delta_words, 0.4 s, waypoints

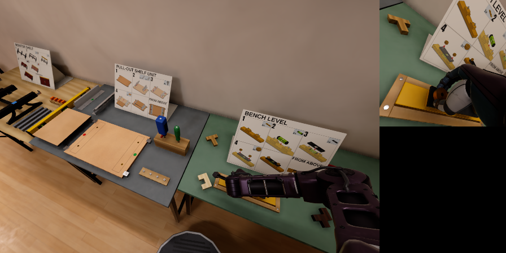R 206 697 258, -1 100 0, 66 1 75, 19, tips 11 23 104, 19 53 105, 6 56 104, -8 36 47, -18 35 43. Base. Camera 1585, 0 77 64, 100 0 0

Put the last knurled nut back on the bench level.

R right 1 down 1 cw 11 tipright 1 open 5t500498500i501502500m501502500r500499500l500500500 B500500500
